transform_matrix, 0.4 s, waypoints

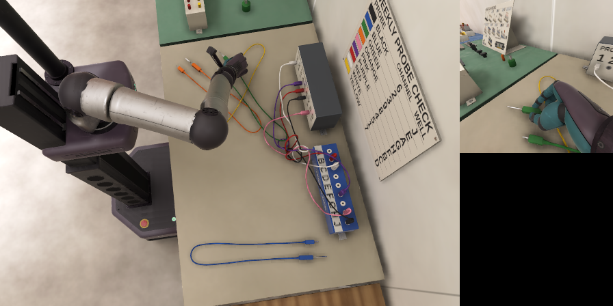R 468 282 30, -27 58 -77, 90 43 0, 1, tips 14 35 124, 16 58 125, 7 44 64, -10 41 57, -22 41 52. Base. Camera 422 -490 1168, 0 33 -94, 99 -14 -5
matrix: -0.329 0.905 -0.271 0.468 0.694 0.426 0.580 0.282 0.640 0.003 -0.768 0.030; gripper: 0.001; thumb: 0.014 0.035 0.124; index: 0.016 0.058 0.125; middle: 0.007 0.044 0.064; ring: -0.010 0.041 0.057; little: -0.022 0.041 0.052
base: 0.000 0.000 0.000

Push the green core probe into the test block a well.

matrix: -0.371 0.904 -0.212 0.495 0.781 0.427 0.456 0.235 0.503 0.003 -0.864 0.111; gripper: 0.000; thumb: 0.019 0.060 0.114; index: 0.020 0.034 0.114; middle: 0.007 0.045 0.063; ring: -0.010 0.042 0.056; little: -0.022 0.042 0.051
